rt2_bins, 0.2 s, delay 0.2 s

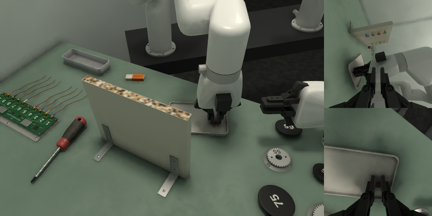R 553 -272 831, -9 2 -100, 18 98 0, 13. L 634 -173 917, -21 -98 0, -17 4 98, 10. Camera 997 -475 1339, -70 10 -71, 20 98 -6

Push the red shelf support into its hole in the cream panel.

0 128 128 128 128 128 128 255 128 128 128 128 128 128 226
